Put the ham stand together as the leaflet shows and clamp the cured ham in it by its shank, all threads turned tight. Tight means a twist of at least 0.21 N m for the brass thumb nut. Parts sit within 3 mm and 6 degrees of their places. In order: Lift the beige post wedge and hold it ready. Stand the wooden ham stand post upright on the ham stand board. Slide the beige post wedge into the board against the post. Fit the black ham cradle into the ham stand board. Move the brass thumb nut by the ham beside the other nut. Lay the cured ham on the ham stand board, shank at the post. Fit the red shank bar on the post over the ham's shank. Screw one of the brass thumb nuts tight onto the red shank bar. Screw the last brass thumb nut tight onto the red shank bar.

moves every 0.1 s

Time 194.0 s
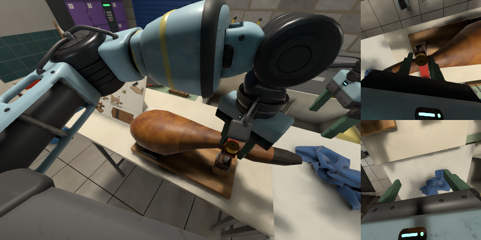C545 R603563314500600500541500591110e629540249 L532565290499600500439500579040e459522311 E514545

L500500500500446500500e496487497
L500500500500446500500
L500499500500446500500e498487496
L500499500500446500500
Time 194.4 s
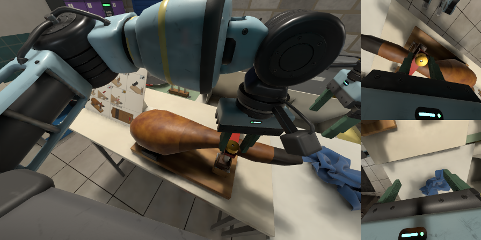C545 R603563313500600500541500591110e629540249 L532565290500600500400500499040e457516309 E514545

L500500500500447500500
L500500500500448500500
L500500500500448500500
L500500500500447500500e498487495
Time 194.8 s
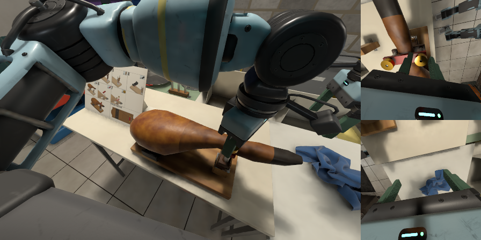C545 R603563313500600500541500591110e629540249 L532565290500600500423500436040e457512308 E514545

L500500500500446500500
L500499500500446500500e499485493
L500500500500446500500
L501500500500446500500e500485492
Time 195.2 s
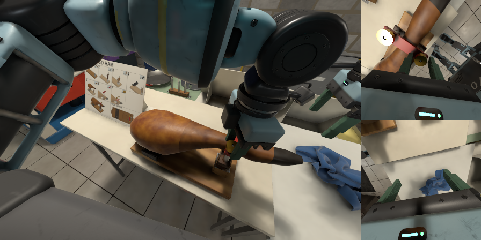C545 R603563313500600500541500591110e629540249 L532565290499600500494500400040e456506305 E514545

L501500500500446499500
L500500500500446499500e499483490
L499500499499446500500
L500499499499446500500e501482488
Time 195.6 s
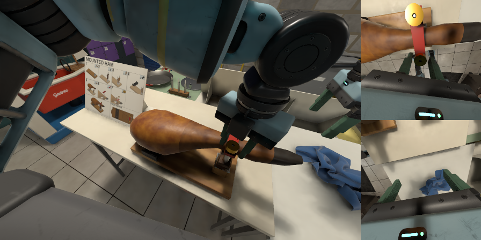C545 R603563313500600500541500591110e629540249 L532565290500600500576500435040e456499301 E514545

L500499500500446500500
L500500500500447500500e502481485
L500501500500446500500
L500500500500446500500
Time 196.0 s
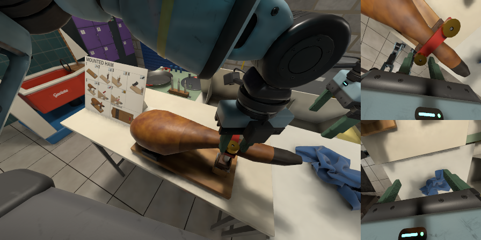C545 R603563314500600500541500591110e629540249 L532565290499600500599501511040e458491295 E514545

L500499500500447500500e504484484
L500499500500449500500
L500500500500455500500e501496495
L500501500500465500492e497508509
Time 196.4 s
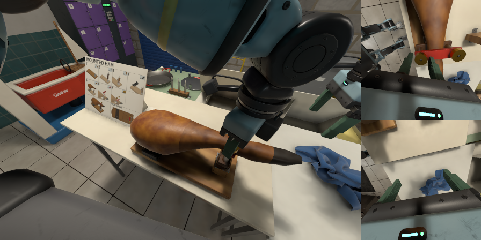C545 R603563314500600500541500591110e629540249 L532565291499600500572501569040e459486290 E514545

L500500501500489500500e494519520
L500500501500516500492
L500501500500536500492
L500501500500548500500
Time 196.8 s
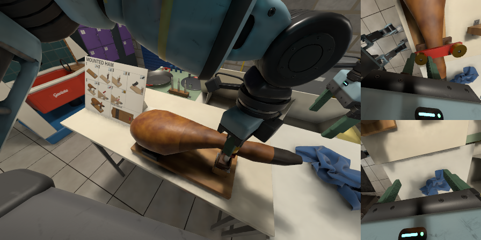C545 R603563314500600500541500591110e629540249 L532565290499600500581501559029e457494297 E514545

L500501501500554500492
L500501501500555500492e498518513
L501501501500555500500
L501501501500554500500e499516510
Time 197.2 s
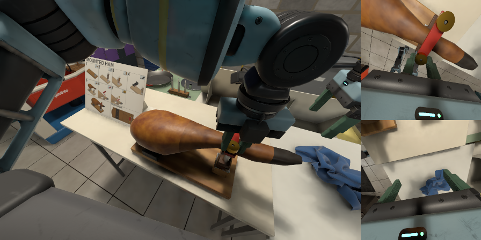C545 R603563314500600500541500591110e629540249 L532565290499600500598501482029e457502303 E514545

L501501501500554500500
L501501501500555500500e500515508
L501501501500555500500
L501501500500555500500
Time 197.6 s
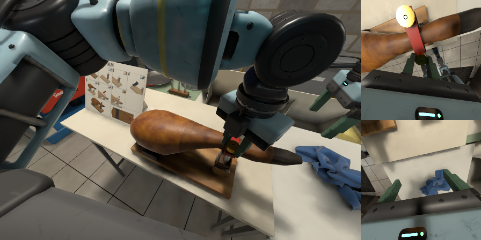C545 R603563314500600500541500591110e629540249 L532565291500600500545500411029e457509307 E514545

L502501500500554500500e502515506
L502501500500554500500e502511504
L501501500500554500500e501508503
L501501500500553500500e501508503
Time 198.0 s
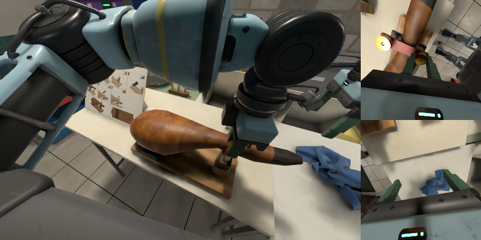C545 R603563313500600500541500591110e629540249 L532565290500600500476500403029e457514309 E514545

L501501500500553500500
L501502500500553500500e504511503
L501502499500554500500
L501502499500554500500
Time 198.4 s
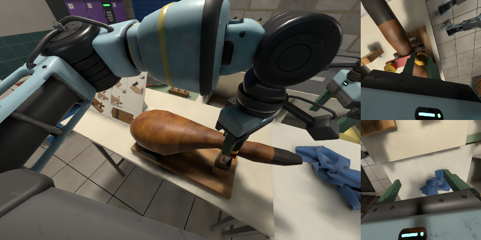C545 R603563314500600500541500591110e629540249 L532565291500600500409500459029e458519310 E514545

L500502499500554500500e503512503
L500502499500554500500
L500502499500555500500
L500502499500555500500e502510502
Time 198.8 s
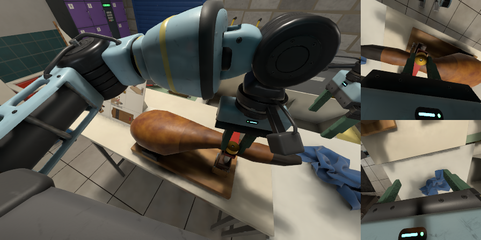C545 R603563314500600500541500591110e629540249 L532565291500600500404500529029e459525312 E514545

L500502499500554500500
L500502499500554500500
L499502500500554500500e502507501
L499502500500554500500
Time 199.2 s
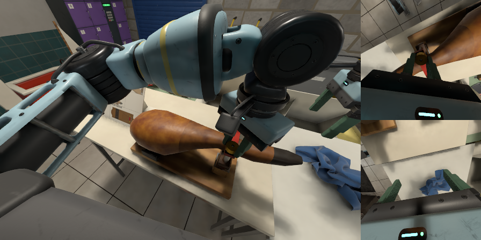C545 R603563313500600500541500591110e629540249 L532565290500600500455500589029e460528312 E514545

L499502500500548500500e501501500
L500502500500539501500
L499502500500524501500
L499502500500510500500
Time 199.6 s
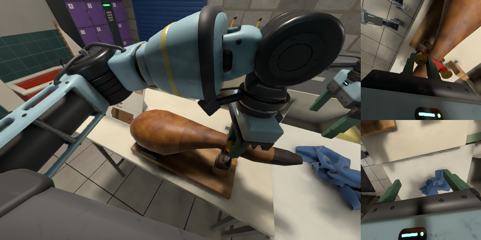C545 R603563313500600500541500591110e629540249 L532565290499600500511500599029e461529312 E514545

hold
hold
L500500500500500500500
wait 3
L499501500500486500511
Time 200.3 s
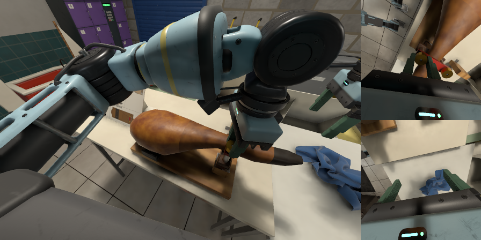C545 R603563313500600500541500591110e629540249 L532565290500600500511500599028e460529312 E514545

L499502500500471500500
L500502500500459500500e496485498
L501500500500451500500e495475496
L500499500500447500500
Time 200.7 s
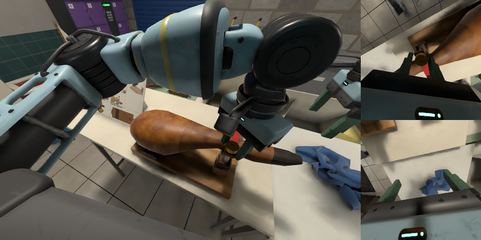C545 R603563314500600500541500591110e629540249 L532566291499600500448500585039e459524311 E514545

L500500500500446500500e498488497
L500500500500446500500
L500499500500446500500e498486496
L500499500500447500500
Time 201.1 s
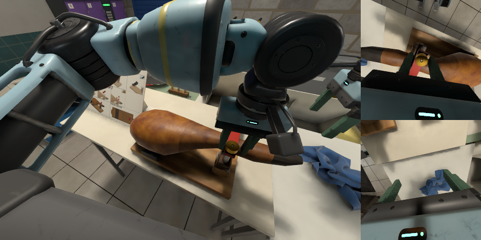C545 R603563313500600500541500591110e629540249 L532565290499600500402500521039e458518310 E514545

L500500500500447500500e497487496
L500500500500448500500
L500500500500448500500
L500500500500448500500
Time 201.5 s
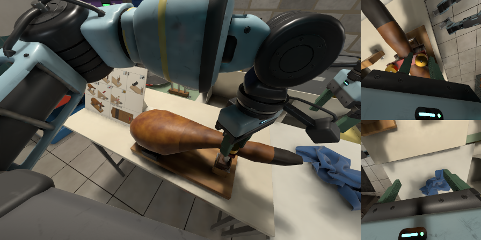C545 R603563313500600500541500591110e629540249 L532565290500600500416500445039e457513308 E514545

L500500500500447500500
L500499500500447500500
L500500500500447500500e500485493
L500500500500446500500
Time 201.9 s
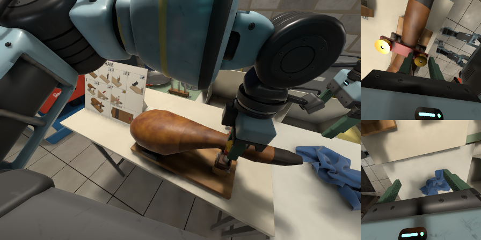C545 R603563313500600500541500591110e629540249 L532565290499600500472500404039e457508306 E514545

L500500500500446499500e499484492
L500500500500447499500
L500499500499447500500e500483490
L500500499499446500500
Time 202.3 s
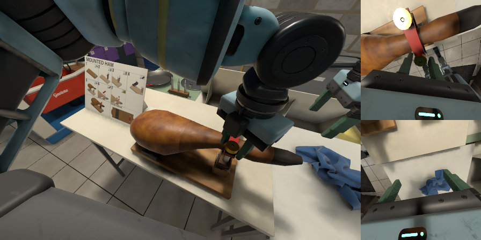C545 R603563314500600500541500591110e629540249 L532565291500600500559500419039e456501302 E514545

L501500500500446500500e501483488
L500500500500447500500
L500499500500447500500e502482486
L500500500500447500500
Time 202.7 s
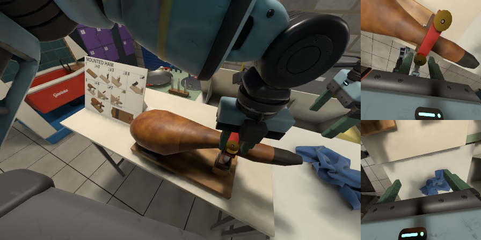C545 R603563313500600500541500591110e629540249 L532565290499600500597500477039e457494297 E514545

L500500500500448500500
L500500500500454500500e501494494
L500499500500465500492e498505504
L500500500500492500500e496519517
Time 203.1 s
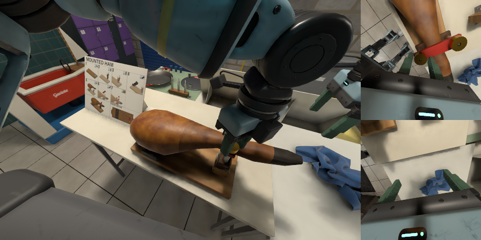C545 R603563313500600500541500591110e629540249 L532565290499600500590501544032e458491295 E514545

L500501501500518500492
L500501501500538500492
L500500500500549500500
L500500500500553500492
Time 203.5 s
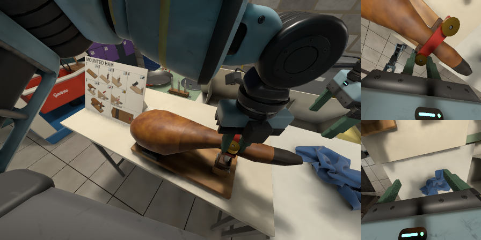C545 R603563314500600500541500591110e629540249 L532565290499600500600501496028e457500302 E514545

L501500500500554500500e499516510
L501501500500554500492
L501501500500554500500
L501501500500554500500e500514507
